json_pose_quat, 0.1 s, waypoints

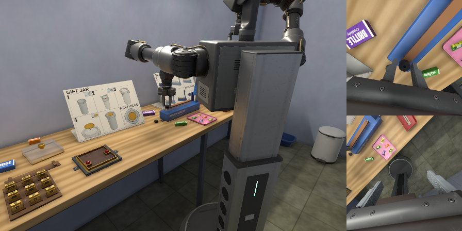R 353 -156 476, 0 0 -100, 0 -100 0, 110. L 512 238 106, 0 0 -100, -56 -83 0, 34. Base. Camera -726 507 563, 89 -23 -39, -24 -97 1
{"right": {"position": [0.353, -0.156, 0.476], "rotation": [0.001, -1.000, 0.000, 0.000], "gripper": 0.110}, "left": {"position": [0.512, 0.238, 0.106], "rotation": [0.001, -0.956, 0.292, 0.000], "gripper": 0.034}, "base": [0.000, 0.000, 0.000]}

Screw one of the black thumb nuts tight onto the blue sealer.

{"left": {"rotation": [0.001, -0.808, 0.589, 0.000], "gripper": 0.000}}
